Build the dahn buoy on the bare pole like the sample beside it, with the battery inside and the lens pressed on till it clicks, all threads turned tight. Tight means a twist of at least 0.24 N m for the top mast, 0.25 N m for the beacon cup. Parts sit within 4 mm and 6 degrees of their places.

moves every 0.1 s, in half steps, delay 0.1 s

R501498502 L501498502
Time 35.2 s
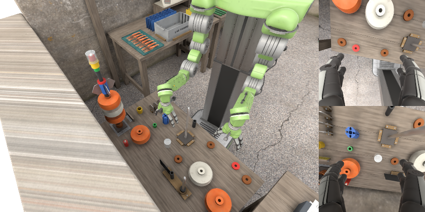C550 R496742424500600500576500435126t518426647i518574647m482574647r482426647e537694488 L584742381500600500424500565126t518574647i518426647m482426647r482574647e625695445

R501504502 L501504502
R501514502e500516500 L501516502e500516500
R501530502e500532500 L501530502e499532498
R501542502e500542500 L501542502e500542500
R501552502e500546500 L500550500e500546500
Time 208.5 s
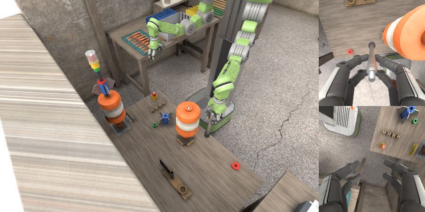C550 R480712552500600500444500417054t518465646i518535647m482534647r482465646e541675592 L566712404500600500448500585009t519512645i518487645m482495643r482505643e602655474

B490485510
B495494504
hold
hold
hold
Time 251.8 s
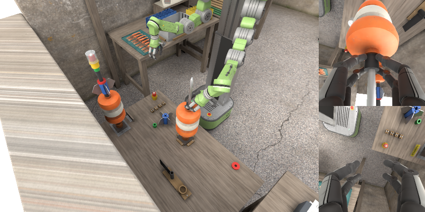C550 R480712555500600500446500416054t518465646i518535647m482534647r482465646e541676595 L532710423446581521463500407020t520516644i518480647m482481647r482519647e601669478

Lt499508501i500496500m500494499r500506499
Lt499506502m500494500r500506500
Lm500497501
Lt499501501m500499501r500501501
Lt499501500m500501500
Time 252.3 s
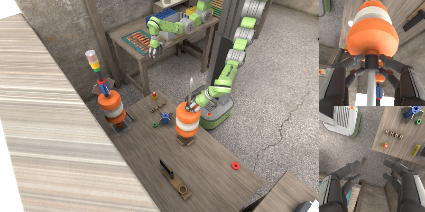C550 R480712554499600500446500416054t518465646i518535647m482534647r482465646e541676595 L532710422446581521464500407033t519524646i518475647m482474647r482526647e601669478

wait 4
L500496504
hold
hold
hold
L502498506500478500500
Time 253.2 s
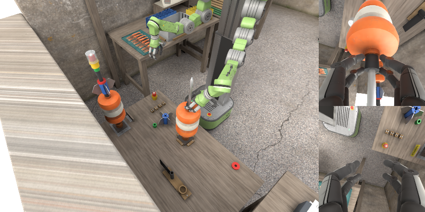C550 R480712555499600500446500416054t518465646i518535647m482534647r482465646e541676595 L532710423446581521464500407034t518525646i518475647m482475647r482525647e601669478

L503498508500454500500
L503500509500446500500
L502496510498446501500
L501498508498452501500
L500500506500462500500
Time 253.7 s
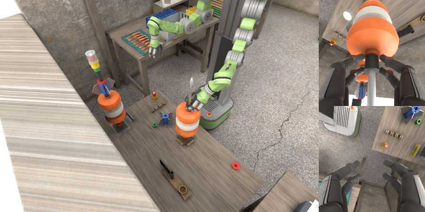C550 R480712555499600500446500416054t518465646i518535647m482534647r482465646e541676595 L532710423442581497504499400034t518525646i518475647m482475647r482525647e605682491

L499500503501478502500
hold
L501500502500498500500
hold
hold
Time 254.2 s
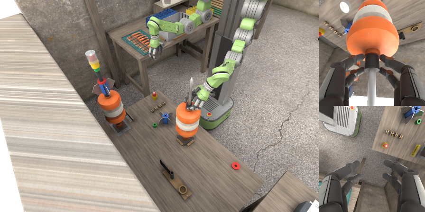C550 R480712555500600500446500416054t518465646i518535647m482534647r482465646e541676595 L532710423442581489519500402034t518525646i518475647m482475647r482525647e606683493

L503496503500502500500t500498500i500503500m500503500r500497500
L503498501500504500500t500492500i500509500m500508500r500491500
L501498502500504500500t500497500i500502499m500502499r500497499
L501498502500504500500t500489496i500517494m500517494r500483494
Lt500477489i500533482m500534482r500465481
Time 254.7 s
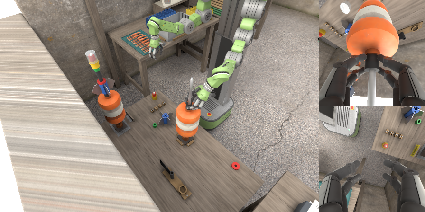C550 R480712555499600500446500416054t518465646i518535647m482534647r482465646e541676595 L532710423442581490517500401023t518520646i518480647m482479647r482521647e606683493

L501498502500504500500t500472485i500539476m500540476r500458475
Lt500475486i500539475m500541474r500457473
L503496501498506501500t500472483i500543470m500544470r500454468
L503496501499520503500t499469480i500547464m500547464r500451463
L504498499501534502500t499468479i500549461m500549462r500449460
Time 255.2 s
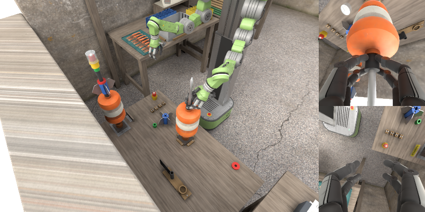C550 R480712555500600500446500416054t518465646i518535647m482534647r482465646e541676595 L532710423443582493512500401014t519514643i518484645m482484645r482518645e605681491

L504498499501536502500m500548462
L502498499500536504500i500550460r500451462
L502498499500538504500
L502498499500542504500t497470482i500551459
L502498499500536506500
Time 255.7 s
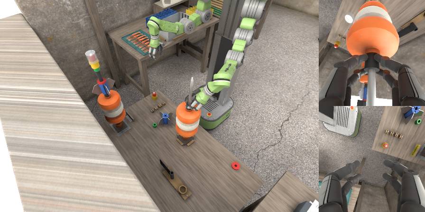C550 R480712555499600500446500416054t518465646i518535647m482534647r482465646e541676595 L532710423445583511480500402013t521512641i518483645m482485645r482516645e602673481

L503498501500526506500t496472483i500551457m500548460
L503498503500518506500
L503500503503512508500t494474484i501552456m501547460r501453462
L503500503503510509500
hold
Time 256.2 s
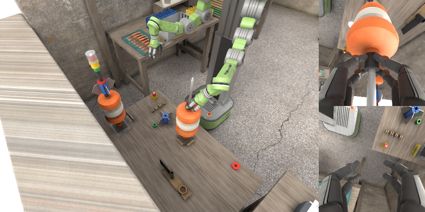C550 R480712555500600500446500416054t518465646i518535647m482534647r482465646e541676595 L532710423448583518467500406012t523510641i518483646m482486646r482515645e601669479

hold
Lt496478488i501544469m501539472r501461474
Lt498493497i500517493m500515493r500485494
Lt500501500i500499500m500499500r500500501
Lt500502500m500499500r500501500
Lt500503500i500498500m500499499r500500499
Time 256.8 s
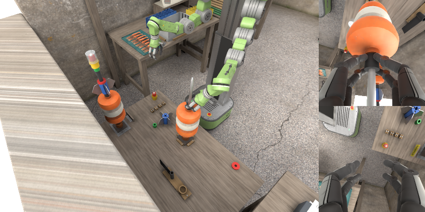C550 R480712555500600500446500416054t518465646i518535647m482534647r482465646e541676595 L531710423447582520465500406013t523511641i518482646m482483647r482518646e601669478

Lt500503501i500497500m500499499r500500499
Lt500505501i500496500m500498499r500501499
hold
Lt499504501r500500499
Lt499500500r500499499
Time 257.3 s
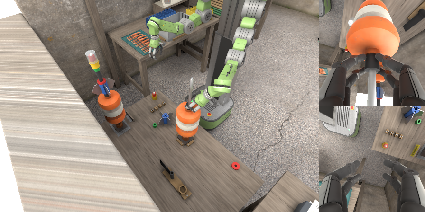C550 R480712555500600500446500416054t518465646i518535647m482534647r482465646e541676595 L532710423445581522463500407022t523516641i518478646m482480646r482521646e601669478

Lt500497500
hold
Lr500498499
hold
Lm500501500
L507494502t500501500i500498500m500499500r500500499
L533484490t499513503i500492500m500488500r500509500
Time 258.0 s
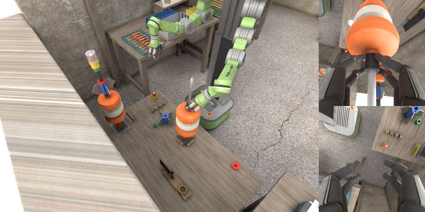C550 R480712554500600500446500416054t518465646i518535647m482534647r482465646e541676595 L532710423445581522463500407020t523514641i518477646m482480646r482521645e601669478

L561472480500498500500t497521505i500486501m500479500r500517501
L576462481500494500500t497520504i500486501m500478499r500519500
L570460493500490500500t497513502m500489500r500511501
L545462524500478500500m500498500r500503500
L517464558500464500500m500503501
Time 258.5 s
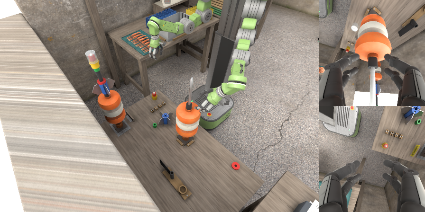C550 R481712554499600500446500416054t518465646i518535647m482534647r482465646e541676595 L548701420443581516473500404060t519538646i518462647m482458646r482540646e610671480

L492466584500452500500t499501500r500499500
L475470594502444499500
L454482594502436499500
L436494586500432500500
L423510569501432502500
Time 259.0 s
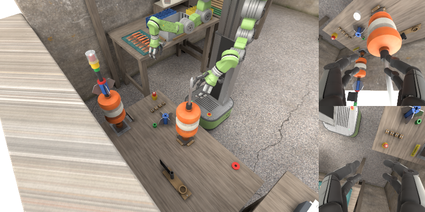C550 R480712555500600500446500416054t518465646i518535647m482534647r482465646e541676595 L539696442444581484526499404061t518538646i518461647m482461647r482539646e611685506

L416524550501432502500
L414538538500432500500
L412546534500430500500
L411552535500428500500
L408558534498426501500
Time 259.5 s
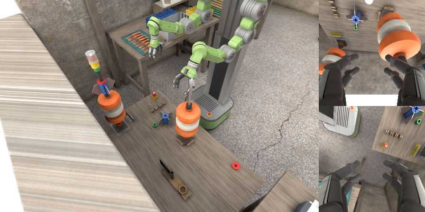C550 R480712555499600500446500416054t518465646i518535647m482534647r482465646e541676595 L516706452465582454580500440061t518539646i518461647m482461647r482539646e598687517

L410562533498430501500
L414560532498436501500
L427554527498448501500
L442546521499460503500
L469526514501476502500
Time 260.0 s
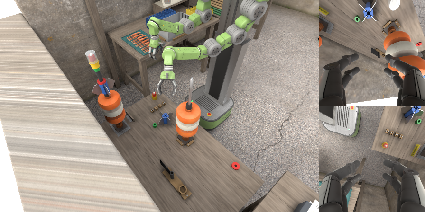C550 R480712555500600500446500416054t518465646i518535647m482534647r482465646e541676595 L495722459494581441599500490061t518539646i518461647m482461647r482539646e573675520

L493506505
hold
hold
hold
hold
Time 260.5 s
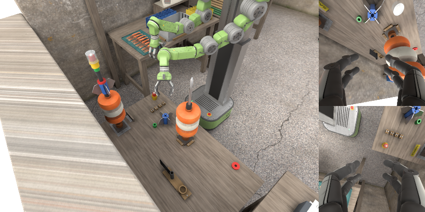C550 R480712555499600500446500416054t518465646i518535647m482534647r482465646e541676595 L494723460496581442600500493061t518539646i518461647m482461647r482539646e571672519

L504500499
L503502497
hold
hold
hold
R503500501 L504500500
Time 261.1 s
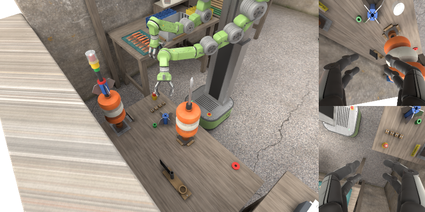C550 R480712555500600500446500416054t518465646i518535647m482534647r482465646e541676595 L494723459496581442600500493061t518539646i518461647m482461647r482539646e571673519

R503506501e497508499 L504506500e497506499
R503516501e497520499 L503516501e497518499
R502528499e497532497 L502528499e497530499
R502538499e497540497 L502538499e497538499
R502548499e497546499 L502548499e497542499
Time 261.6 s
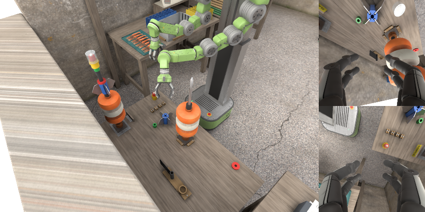C550 R480719555500600500446500416054t518465646i518535647m482534647r482465646e541682595 L494730459496581442600500493061t518539646i518461647m482461647r482539646e571679519

R503556501e499554498 L503556501e497544499
R503552501e499554498 L504552500e497544499
R503544501e497546499 L504544500e497544499
R504540500e497542499 L503538501e497542499
R504540500e497544499 L503540501e497542499
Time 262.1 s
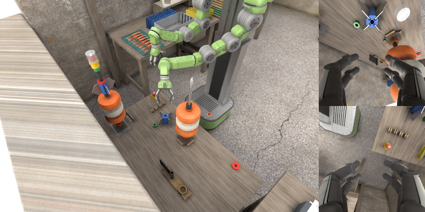C550 R480732555500600500446500416054t518465646i518535647m482534647r482465646e541695595 L494744459496581442600500493061t518539646i518461647m482461647r482539646e571691519

R502540499e497544497 L502540499e497542499
R502544499e497546497 L502544499e497542499
R503544501e497546499 L503544501e497542499
R503542501e497544499 L503542501e497542499
R503542501e497544499 L504542500e497542499
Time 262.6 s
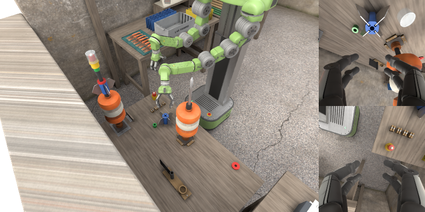C550 R480744555500600500446500416054t518465646i518535647m482534647r482465646e541708595 L494756459496581442600500493061t518539646i518461647m482461647r482539646e571703519

R502540499e497542499 L504540499e497540499
R502538499e497540499 L502538499e497540499
R503540501e497542499 L503540501e497540499
R503542501e497542499 L503540501e497540499
R503538501e497540499 L503538501e497540499
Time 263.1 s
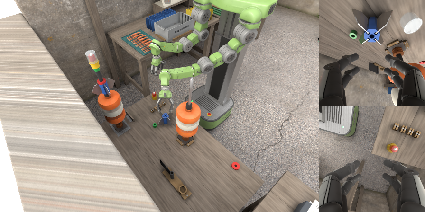C550 R480755555500600500446500416054t518465646i518535647m482534647r482465646e541717595 L494766459496581442600500493061t518539646i518461647m482461647r482539646e571713519

R502532499e497536497 L503532501e497538499
R502520499e497526497 L502522499e497530499
R503508501
hold
L503498501
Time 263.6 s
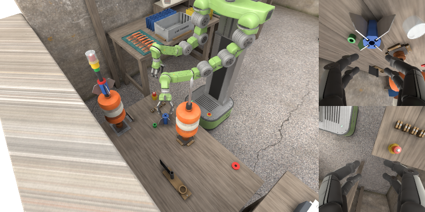C550 R480761555500600500446500416054t518465646i518535647m482534647r482465646e541724595 L494772459496581442600500493061t518539646i518461647m482461647r482539646e571721519

hold
R502500499
hold
L503510501
L503524501
L503532501498502501500
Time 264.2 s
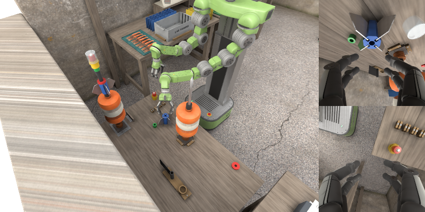C550 R480761555500600500446500416054t518465646i518535647m482534647r482465646e541725595 L494774459496581442600500493061t518539646i518461647m482461647r482539646e571722519

L503532501
L503522501
L502508499500500500500
hold
L503500501
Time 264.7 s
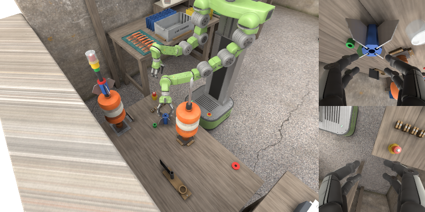C550 R480761555500600500446500416054t518465646i518535647m482534647r482465646e541725595 L494780459496581441600500492061t518539646i518461647m482461647r482539646e571723519

hold
hold
L503498501
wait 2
L501514502t500499500i500501500m500501500r500499500
L500528500502498499500t500493500i500507500m500507500r500493500
L502530499t500488500i500512500m500512500r500488500
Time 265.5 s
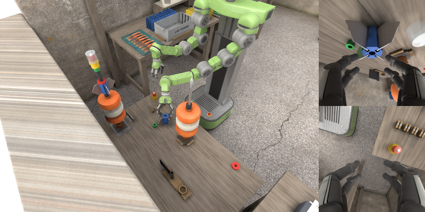C550 R480761555500600500446500416054t518465646i518535647m482534647r482465646e541725595 L494783460496581442600499493058t518537647i518463647m482463647r482538646e570722519

L502520499t500488500i500512500m500512500r500488500
L503510501t500499500i500502499m500502499r500499500
Lt500492498i500512497m500510497r500491498
Lt500483494i500525491m500521492r500479493
Lt500477492i500533488m500529489r500471489
